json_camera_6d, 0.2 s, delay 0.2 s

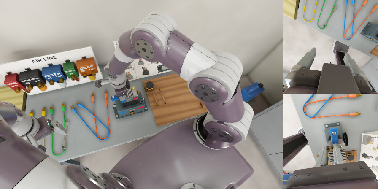R -101 9 789, 1 48 88, -30 -83 46, 20. L -341 164 575, 0 48 88, 85 -46 25, 94. Base. Camera 906, 0 -48 -88
{"right": {"position": [-0.101, 0.009, 0.789], "rotation": [-0.953, 0.268, -0.141, -0.303, -0.834, 0.461], "gripper": 0.020}, "left": {"position": [-0.341, 0.164, 0.575], "rotation": [-0.521, -0.749, 0.409, 0.854, -0.456, 0.252], "gripper": 0.094}, "base": [0.000, 0.000, 0.000]}

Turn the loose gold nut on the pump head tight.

{"right": {"position": [-0.100, 0.008, 0.789], "rotation": [-0.356, 0.823, -0.442, -0.935, -0.311, 0.173], "gripper": 0.020}, "left": {"position": [-0.341, 0.164, 0.575], "rotation": [-0.521, -0.750, 0.408, 0.854, -0.456, 0.253], "gripper": 0.094}, "base": [0.000, 0.000, 0.000]}
